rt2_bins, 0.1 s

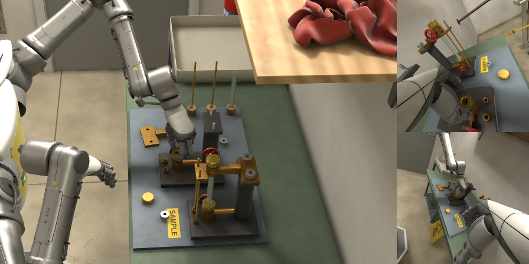R 313 -260 298, 0 0 -100, 79 61 0, 104, tips 9 -10 133, 25 112 135, 7 113 135, -11 113 131. L 585 49 101, 0 -1 -100, -49 87 -1, 30, tips 15 -27 134, 27 -73 136, 7 -73 135, -11 -46 60. Base. Camera 385 -1308 1472, 14 72 -68, 99 -14 5

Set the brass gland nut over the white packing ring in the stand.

0 128 128 128 128 128 128 0 128 128 128 128 128 128 128 128 128 128 128 128 128 128 128 128 128 128 217 128 128 128 128 128 128 128 128 128 128 128 128 128 128 128
